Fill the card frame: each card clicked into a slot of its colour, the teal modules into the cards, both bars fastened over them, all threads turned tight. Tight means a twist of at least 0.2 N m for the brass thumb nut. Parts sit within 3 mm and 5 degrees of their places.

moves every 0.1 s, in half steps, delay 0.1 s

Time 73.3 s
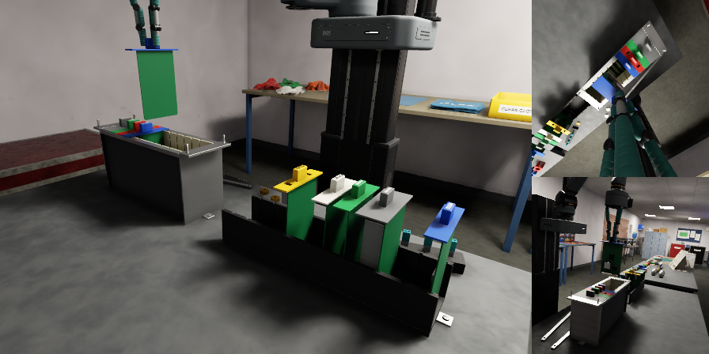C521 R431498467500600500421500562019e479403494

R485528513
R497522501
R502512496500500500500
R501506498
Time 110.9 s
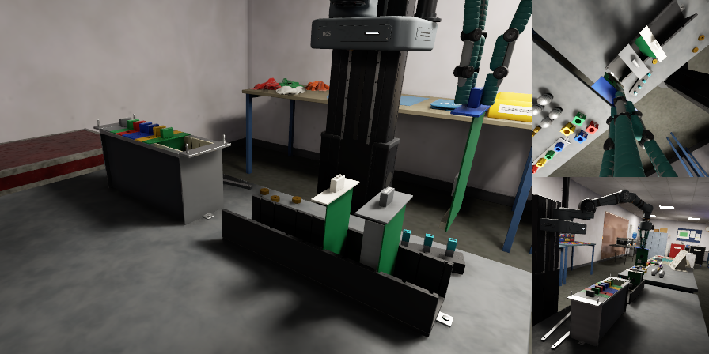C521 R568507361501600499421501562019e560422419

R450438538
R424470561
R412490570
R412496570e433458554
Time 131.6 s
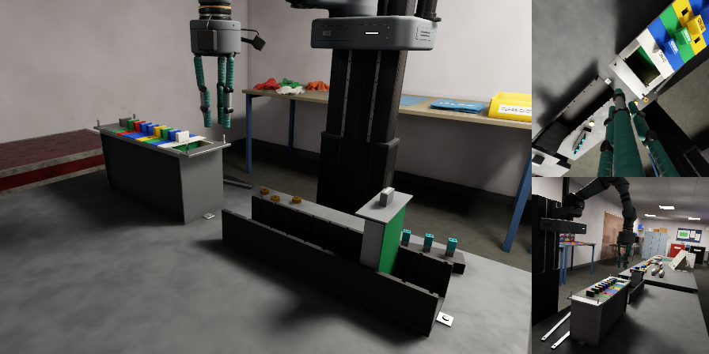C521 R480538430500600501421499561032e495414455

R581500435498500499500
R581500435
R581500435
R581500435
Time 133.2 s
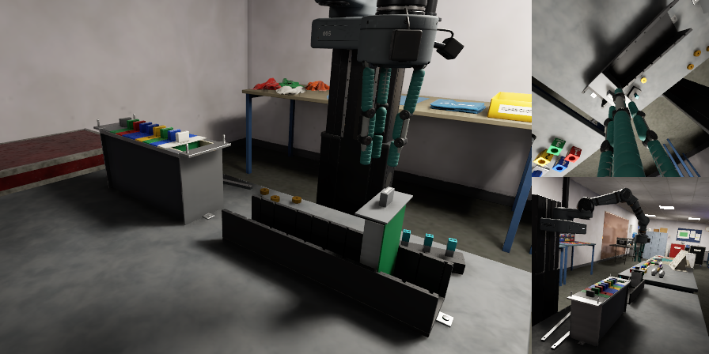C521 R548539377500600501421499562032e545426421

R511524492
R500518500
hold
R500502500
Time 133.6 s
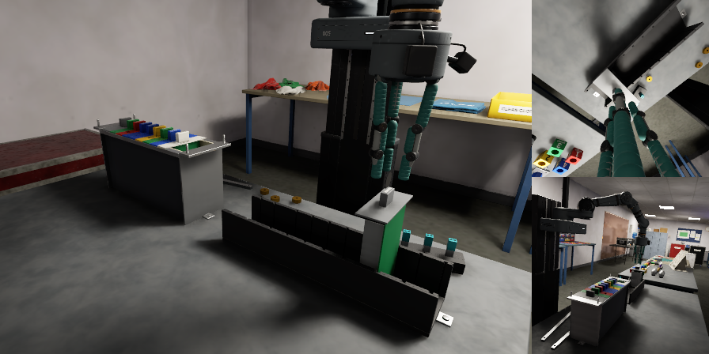C521 R551543375500600500421500562032e548431419

hold
hold
hold
R500520500
R500540500
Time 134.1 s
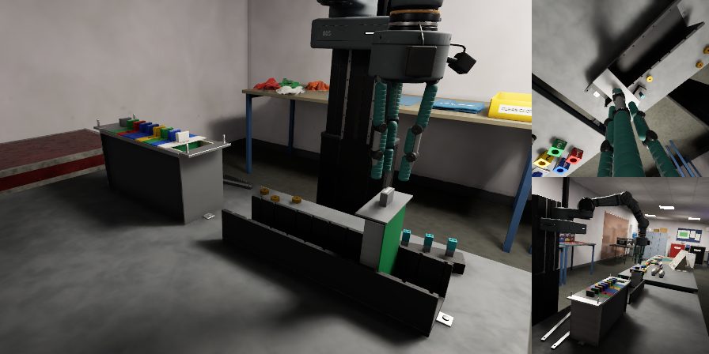C521 R551545375500600500421500562032e548432418

R501548498
R501542498
R500524500
hold
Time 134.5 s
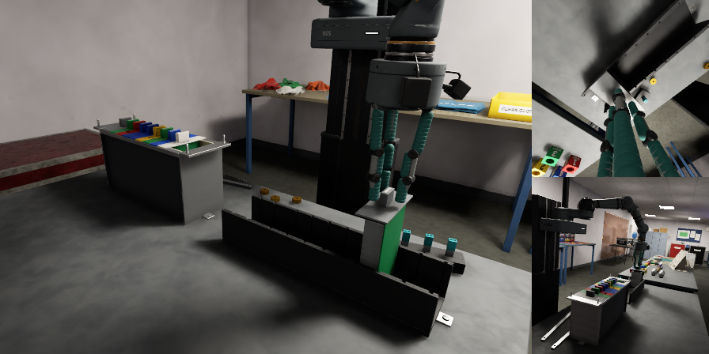C521 R551553374500600500421500562032e548438416

R500500500
R500500500500500500468
hold
hold
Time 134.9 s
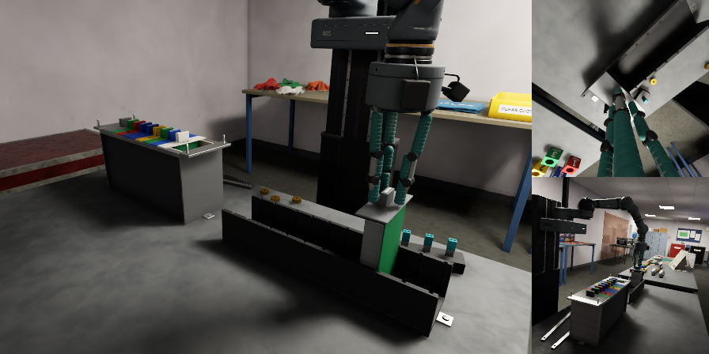C521 R551554374500600500421500562031e548438416

hold
hold
hold
hold
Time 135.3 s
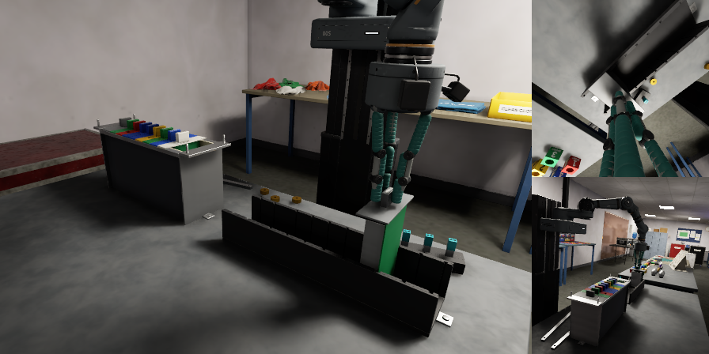C521 R551554374500600500421500562020e548438416

hold
R500494500
R500470500
R500440500
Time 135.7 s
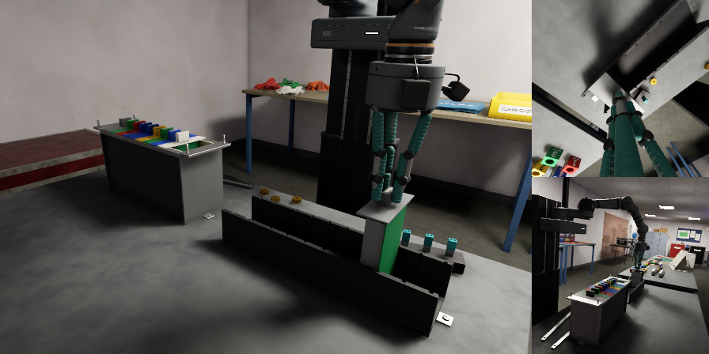C521 R551553374500600500421500562020e548438416

R500412500
R500394500
R500388500
R500390500
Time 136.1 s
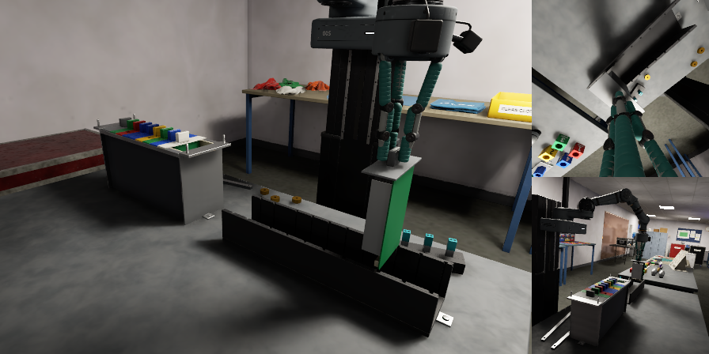C521 R551533374500600500421500562020e548426420

R498392499
R498392499
R494394504
R482402514
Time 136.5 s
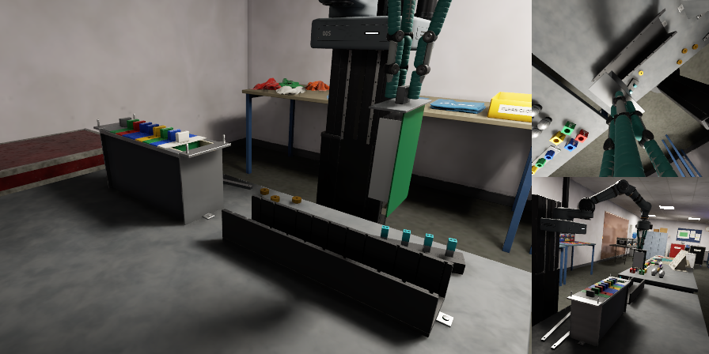C521 R550507375500600500421500562020e547410429

R456434534
R428468556
R414488567
R413494569e440476553
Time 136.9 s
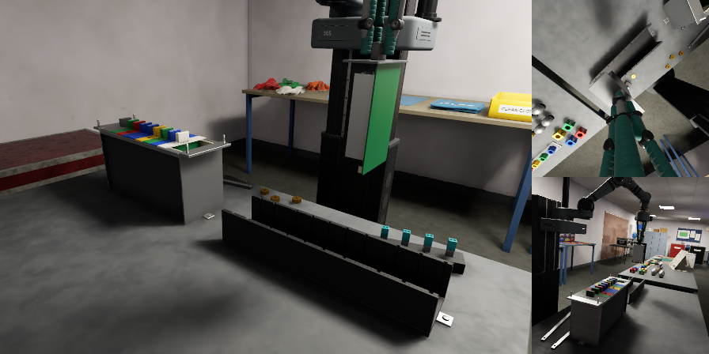C521 R537498385500600499421500562020e539401440

R417496569
R420498568
R418498567
R416498568
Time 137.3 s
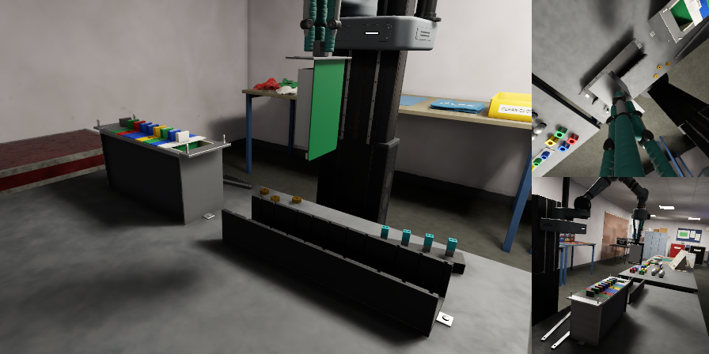C521 R518498399500600499421500562020e527397451

R416496568
R417496569
R418498567501500498500
R418498567
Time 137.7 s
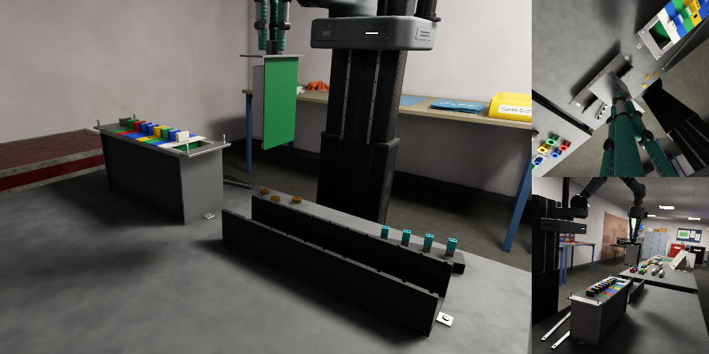C521 R502498412500600500421500562020e520394459

R416498568
R416498568
R416496566
R418496567
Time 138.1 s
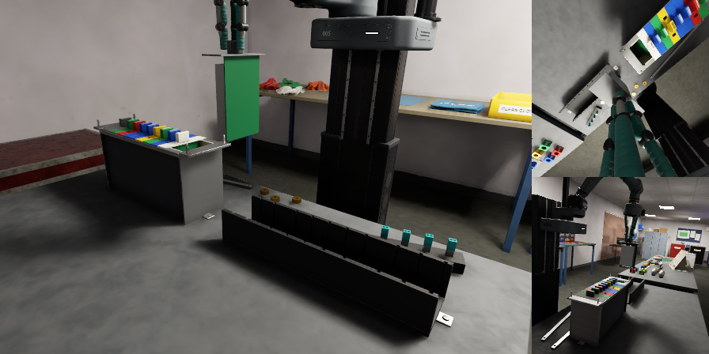C521 R481498428501600500421501562020e507394471

R416498566
R417498564
R426502560
R437510551
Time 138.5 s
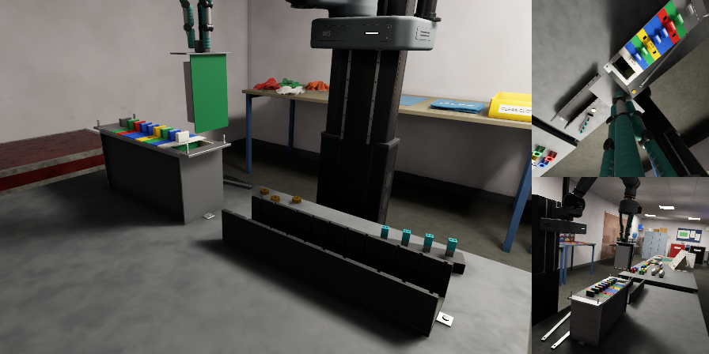C521 R462499442501600500421501562020e497395478

R463520531
R485526513
R499520502
R503510499
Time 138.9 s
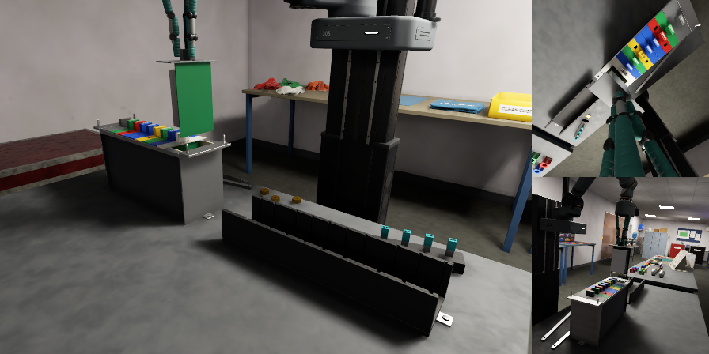C521 R457503446500600500421500562020e493397480

R503502499
R502500501
hold
hold
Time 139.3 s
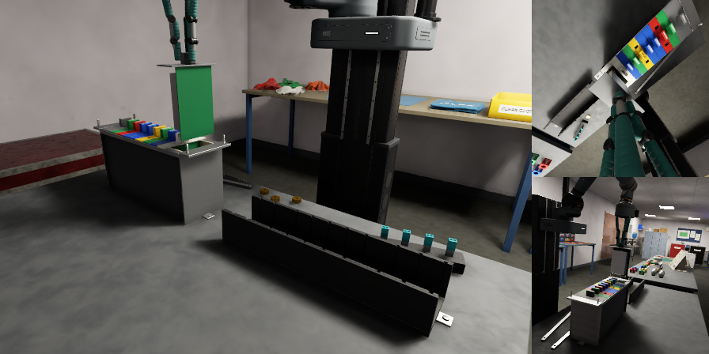C521 R457505446500600500421500562020e493398479

hold
R501514503
R501528503
R501528503
R500520500
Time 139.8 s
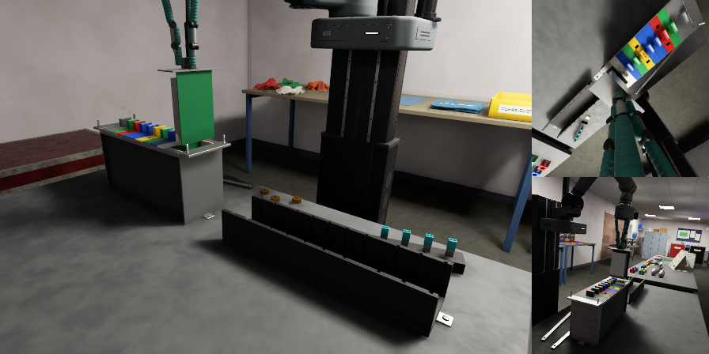C521 R457508446500600500421500562020e492399478

R502518501
R502516501
R502508501
hold
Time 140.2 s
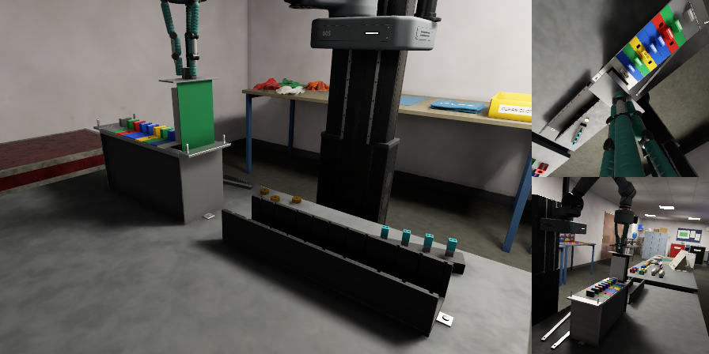C521 R457513447500600500421500562020e490401477

hold
hold
R500498500
R500512500
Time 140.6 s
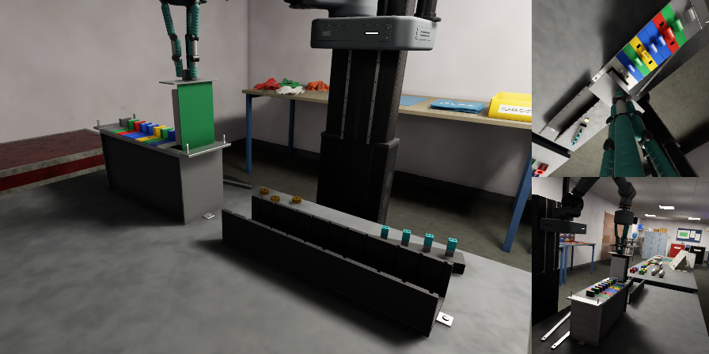C521 R457513447500600500421500562020e490401477

R500534500
R500558500
R501574498
R503582499
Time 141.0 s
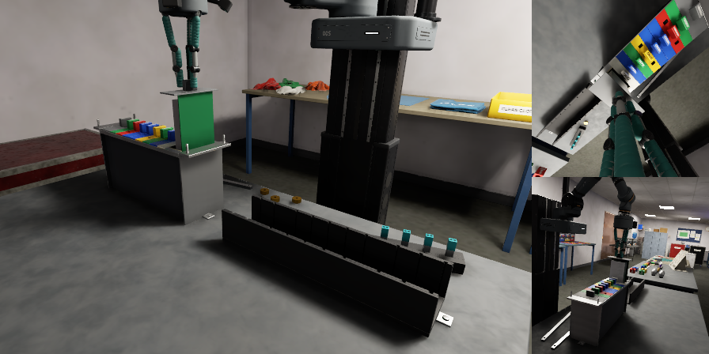C521 R457521447500600500421500562020e487405474

R503582499
R502578501500500500500
R503572499
R503560499
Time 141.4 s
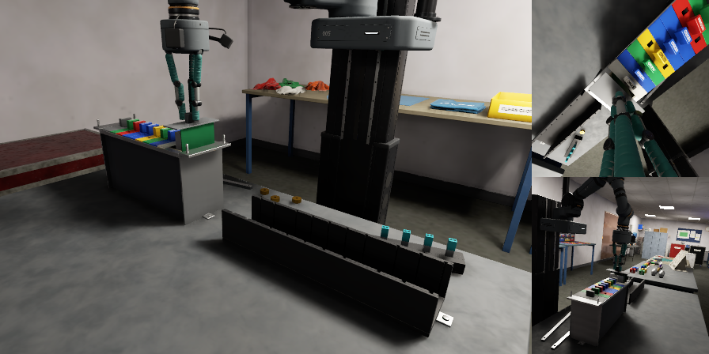C521 R457539447500600500421500562020e480416468

R503544499
R503532499
R503528499
R503522499
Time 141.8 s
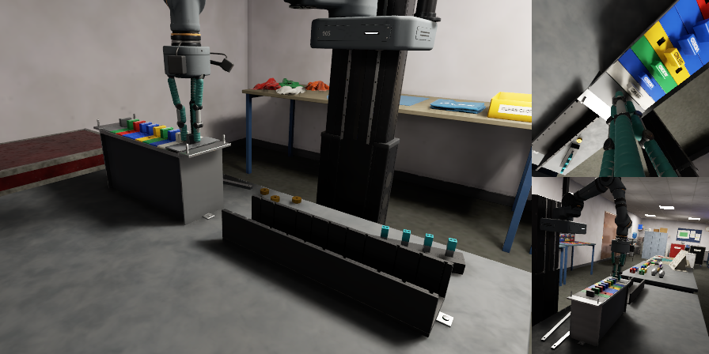C521 R457551447500600500421500562020e477424465

R504522497
hold
hold
R504508497
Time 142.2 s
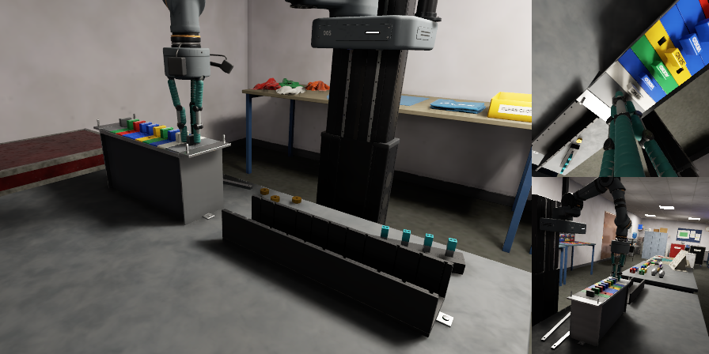C521 R457551447500600500421500562020e476425465

R504496497
R504492497
hold
hold
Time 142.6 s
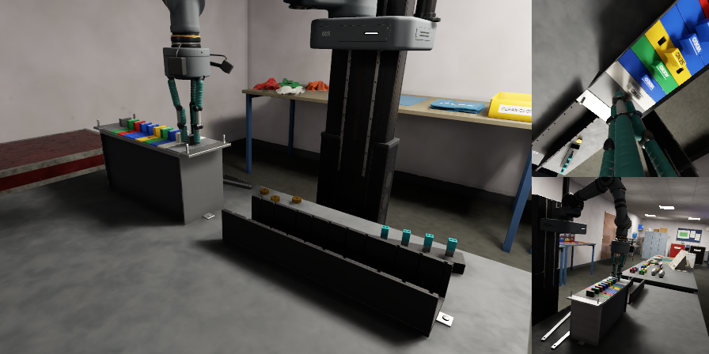C521 R457551447500600500421500562020e477424465

R504494497502500501510
R504494497502500501507
R504496497
hold
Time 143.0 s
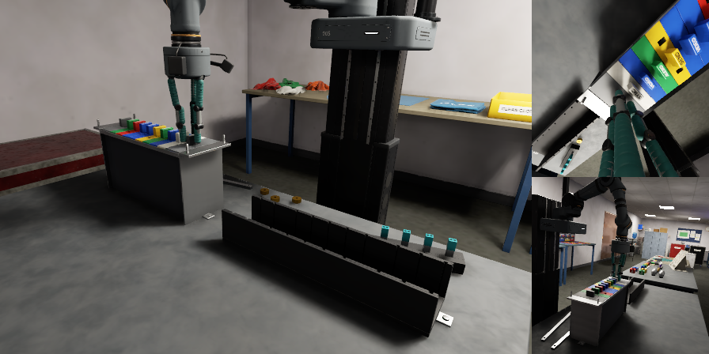C521 R457550446499600500421499562028e477424464

R500486500
R500464500
R519454494500498500508
R552464481500492500500
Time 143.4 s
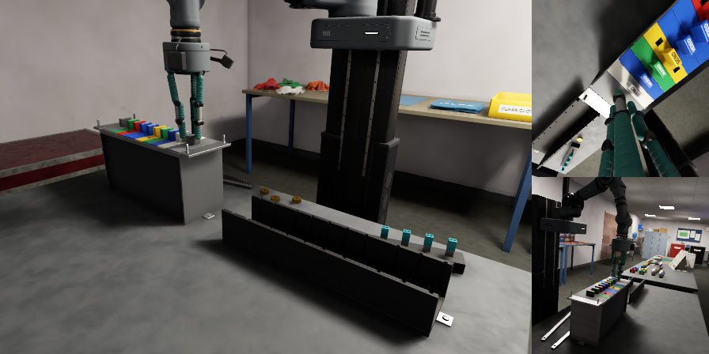C521 R457547446499600500421499562027e478421465

R578480469500488500500
R590494462501488498500e553484466
R595500460501488498500
R596500463501486498500
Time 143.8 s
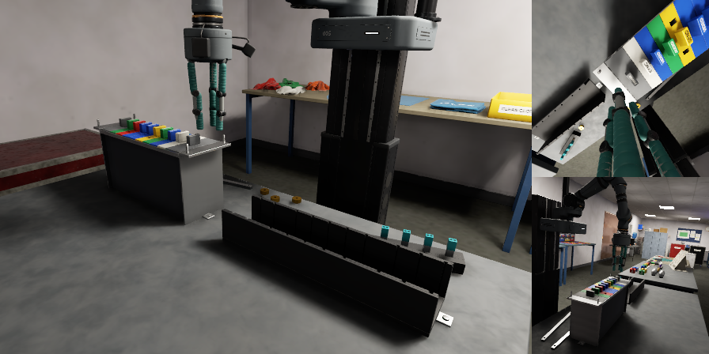C521 R472541441499600500417499556035e488414460

R598498463501486498500
R599500462501486498500
R597500461500486500500
R595500460498486499500
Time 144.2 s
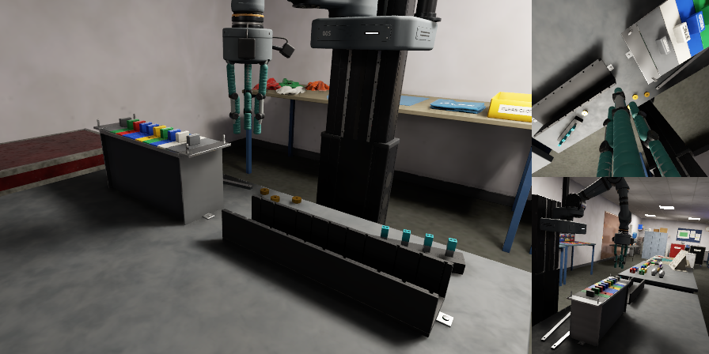C521 R497541432499600501411499546035e507412448

R596500463499486497500
R596500463501486498500
R597500461501486498500
R598500459500486500500
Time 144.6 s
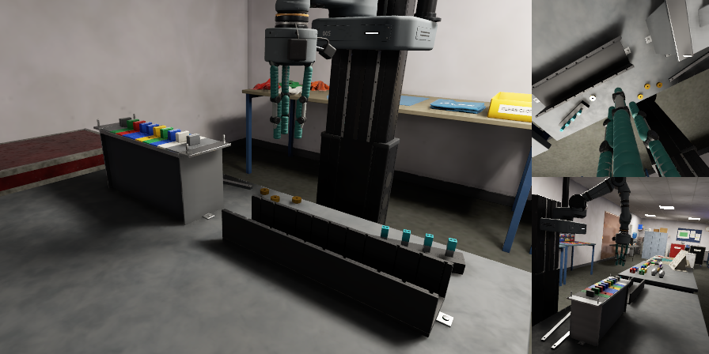C521 R515541424499600500407499537035e519412442

R595500460500486500500
R595500460499488497500
R597500461499488497500
R597500461500486500500
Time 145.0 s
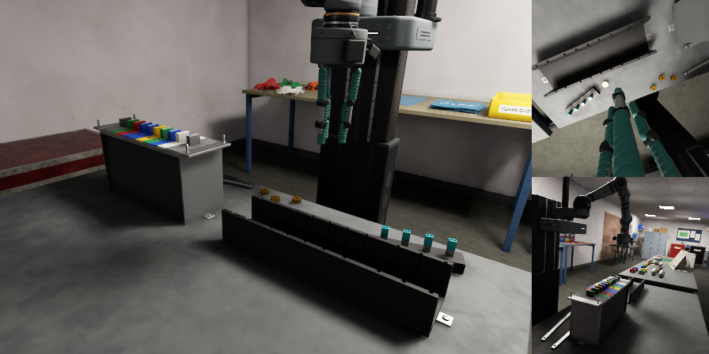C521 R540541415500600500404500526035e540412434

R595508462500484500500
R592522463498484499500
R575546470498488499500
R547576481
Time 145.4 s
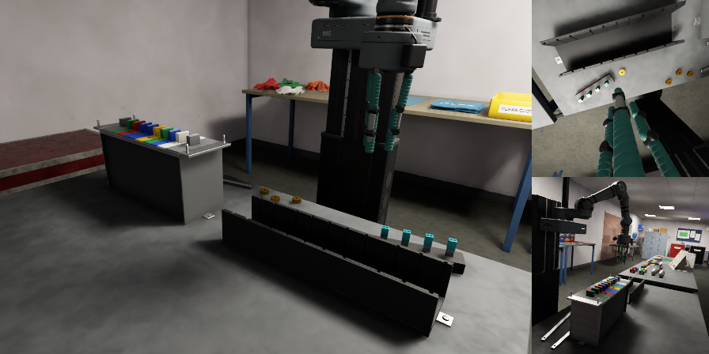C521 R558543408499600500401499516035e553416430

R523596489
R506602496
R500594500
R497582501
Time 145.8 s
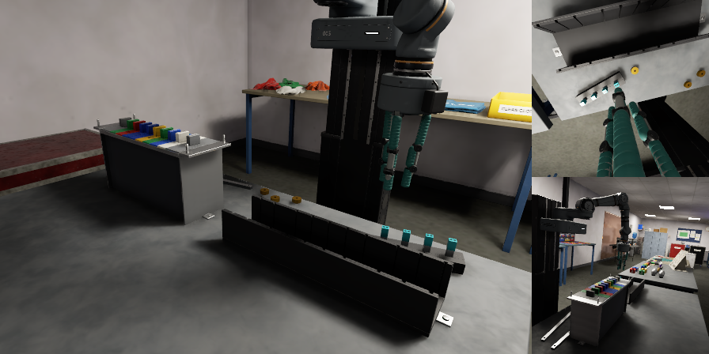C521 R565563405499600501401499514035e561433421

R497564501
R498542499
R498524499
R498512499
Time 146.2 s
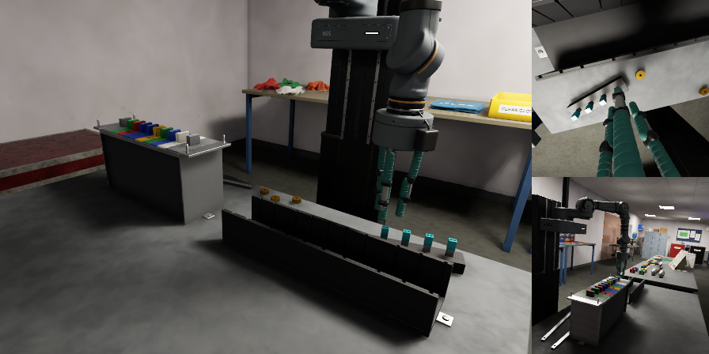C521 R565578405500600500401500514035e561447418

hold
hold
hold
R503516499501500498491
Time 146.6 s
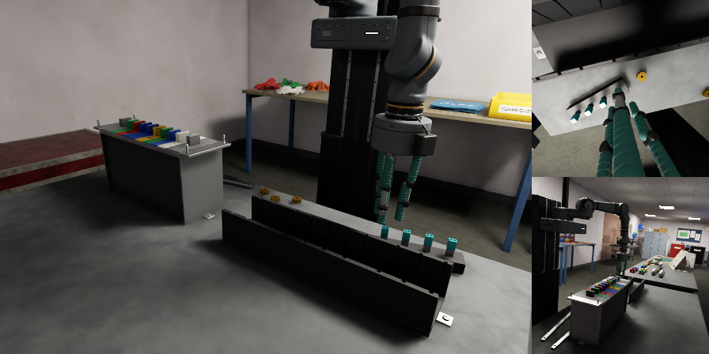C521 R565579405500600500401500514035e561448418

R504532495
R502538496
R501534498
R500520500
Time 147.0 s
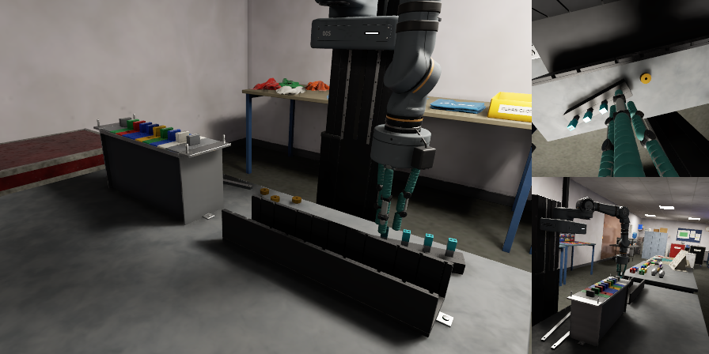C521 R566586404500600501401500514026e561455417

hold
R500500500
R500500500500500500486
hold
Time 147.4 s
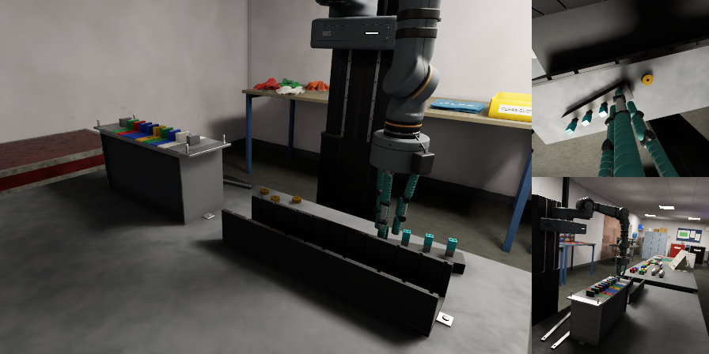C521 R566587404500600500401500514026e561456417

hold
hold
R500496500
R500480500
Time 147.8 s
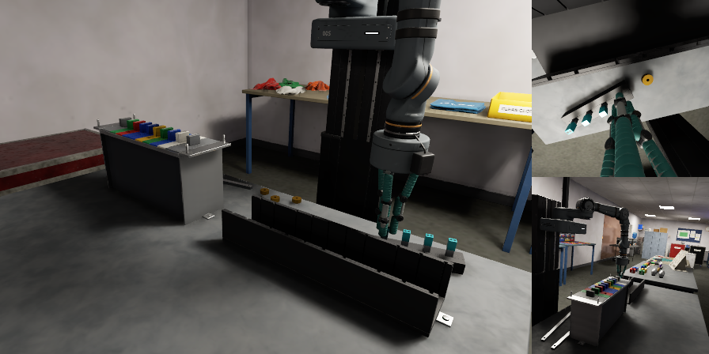C521 R566587404500600500401500514015e561456417

R500460500500500500496
R500438500
R500422500e493428519
R500408500
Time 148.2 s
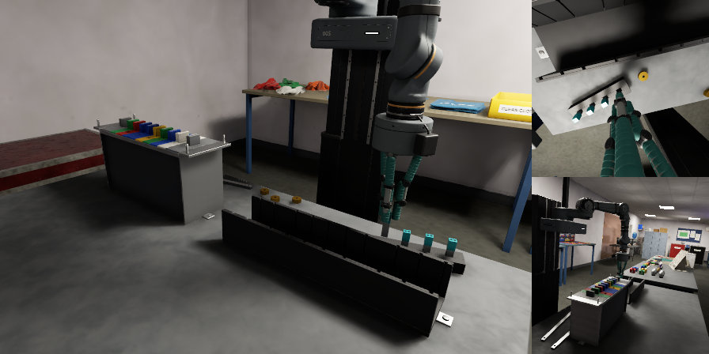C521 R566576404501600500401501514014e561448418

R500396500
R500390500502500501500
R499390502
R488394505
